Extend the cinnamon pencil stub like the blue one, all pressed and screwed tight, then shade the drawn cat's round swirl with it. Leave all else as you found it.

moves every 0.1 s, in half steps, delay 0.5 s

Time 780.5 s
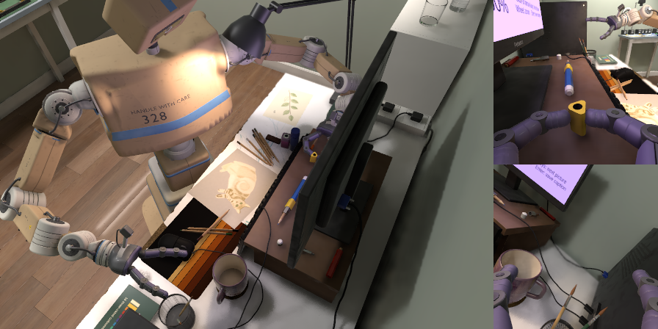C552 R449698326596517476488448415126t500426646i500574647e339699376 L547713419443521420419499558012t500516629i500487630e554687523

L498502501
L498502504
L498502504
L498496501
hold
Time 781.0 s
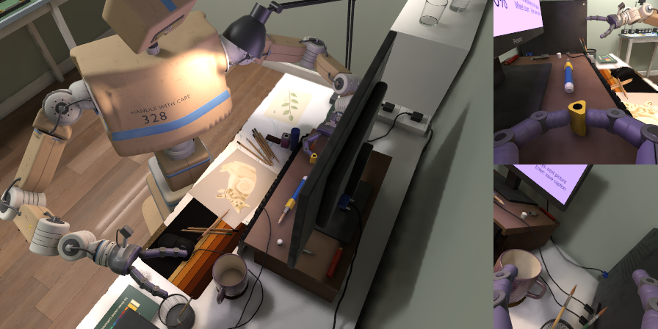C552 R449698326596517476488448415126t500426646i500574647e339699376 L547714419443521420419499558012t500516629i500487630e554687523

hold
hold
hold
hold
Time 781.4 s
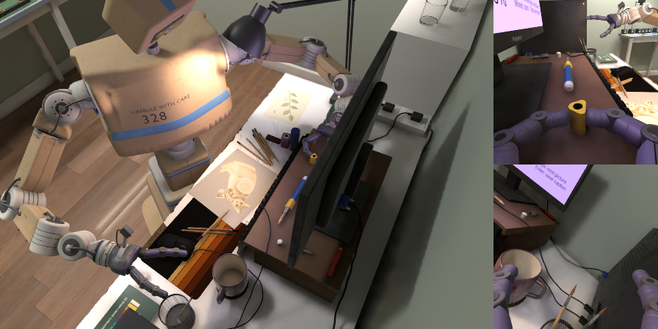C552 R449698326596517476488448415126t500426646i500574647e339699376 L547714419443521420419500558012t500516629i500487630e554688523

Lt500497499i500508496
Lt500499500i500503499
Lt500501500i500499500
Lt500503500i500497500
Lt500505500i500494500
Lt500509500i500488500
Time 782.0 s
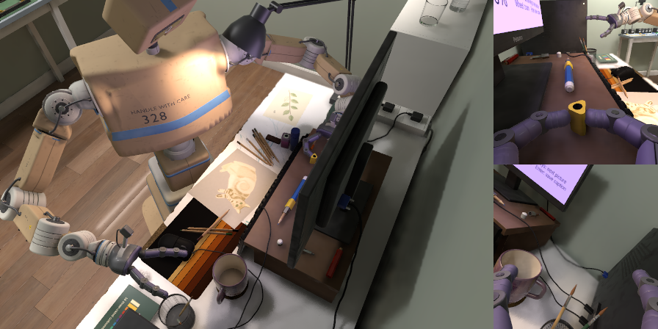C552 R449698326596517476488448415126t500426646i500574647e339699376 L547714419443521420419499558012t500516629i500487630e554687523

Li500489500
hold
hold
hold
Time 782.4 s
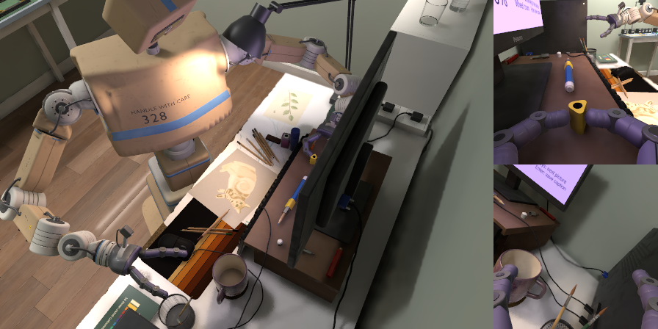C552 R449698326596517476488448415126t500426646i500574647e339699376 L547714419443521420419499558016t500518630i500486630e554688523

hold
hold
hold
hold
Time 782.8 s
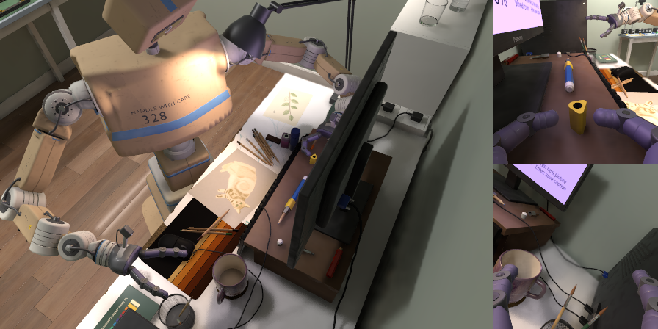C552 R449698326596517476488448415126t500426646i500574647e339699376 L547714419443521420419499558035t500526629i500475631e554688523

R514496529493486504500t500511500i500489500 L498490504t500497500i500502499
R530492559487474509500t500512500i500488500 L499482506t500495499i500505498
R540490577487474509500t500511499i500489499 L502474506t500498500i500501500
R536494572490482506500t500507499i500490499 L502468506497500499500t500498500i500503500
R521496548493490504500t500506500i500489500 L499464506490496492500t500497499i500506498
Rt500505500i500488500 L496464505485492484500t500502501i500499501
R498496504500498500500t500506500i500488500 L491466496476486470500t500502501i500498501
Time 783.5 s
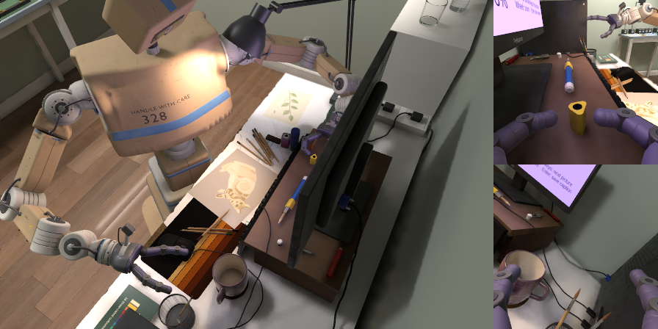C552 R451698330597518482495445417118t500432647i500567647e339698375 L547713419443521420419499558033t500525629i500475630e554687523

Rt500507500i500495500 L488466484471480459500
Rt500508500i500495500 L481468470469478451500
Rt500508500 L478470457470482450500
Rt500501501i500492500 L473472443469484451500
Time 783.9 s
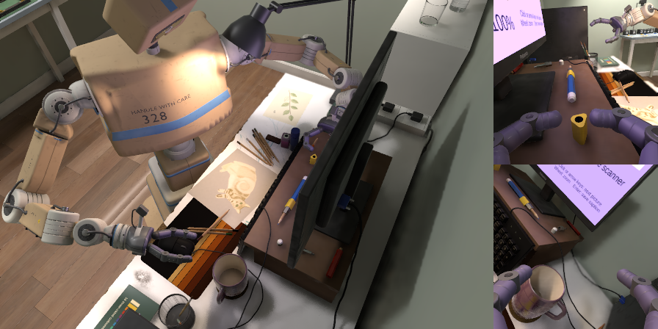C552 R457697341597521491506440421094t500443646i500553647e343698374 L547707420445520419418505556025t500521629i500480629e553686525

Rt500515499i500471495 L467474431467486452500
Rt500502500i500501500 L464474421464484452500
Ri500506501 L465476420465482453500
Rt500495500i500515502 L473480436472482463500
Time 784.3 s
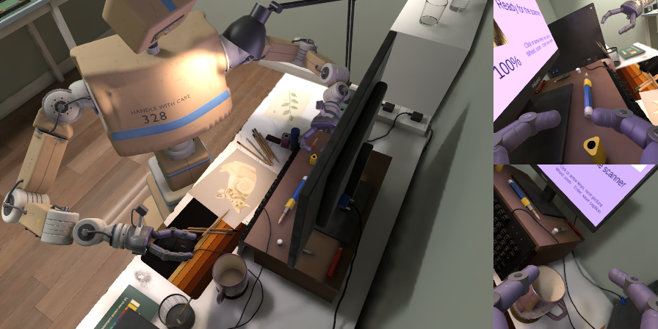C552 R457697342597521492506440420076t500452646i500545647e343698373 L545701415462517409418540541030t500524630i500477630e547692531

Ri500507500 L480486458481484474500
L490492480491490487500
L494496494497496495500
hold
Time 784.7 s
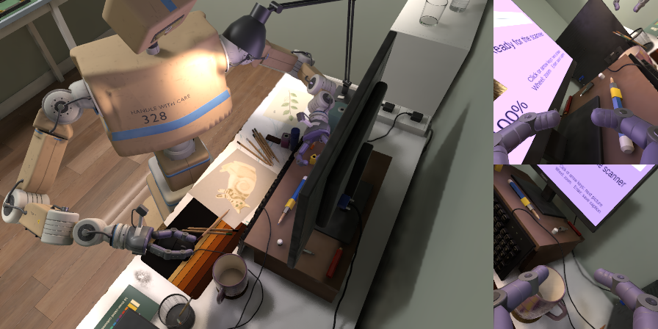C552 R457697341597521492506440420057t500459646i500533646e343698373 L540696400477505403434573520030t500524630i500477630e545701524

hold
hold
hold
L499498503
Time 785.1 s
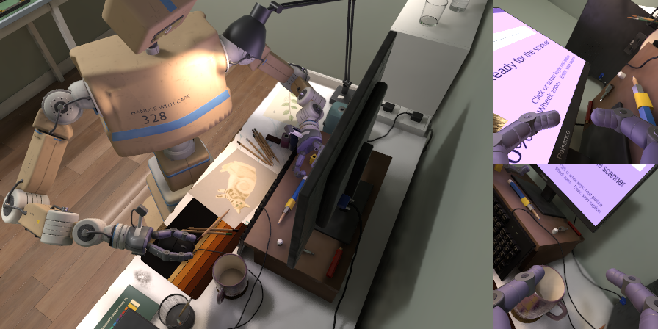C552 R457697341597521492506440420070t500456646i500543647e343698373 L537693392486497401446584505030t500524630i500477630e540711516

L501498502
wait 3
B500496503
B500486511
B501470522
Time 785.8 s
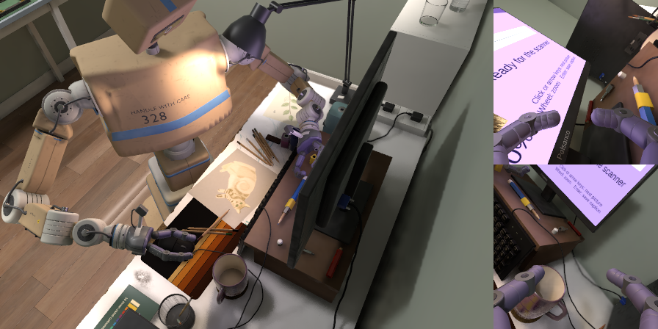C552 R457697341597521492506440420070t500456646i500543647e343698373 L537694392486497401446584505030t500524630i500477630e540711515

B502456532
L492496498 B503445540
B504442543
B504441544
